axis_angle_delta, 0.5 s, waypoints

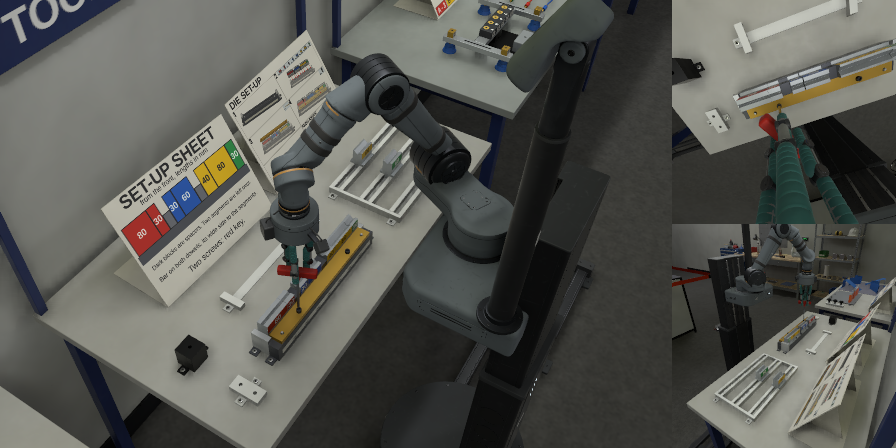R 383 220 1055, 0 1 -100, 41 -91 -1, 27. Base. Camera -223 1033 2295, 36 -58 -73, -85 -53 0

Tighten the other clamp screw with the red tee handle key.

position: 0.2 0.4 0.0; rotation: 0.00 -0.01 1.00 66.3; gripper: 1.7
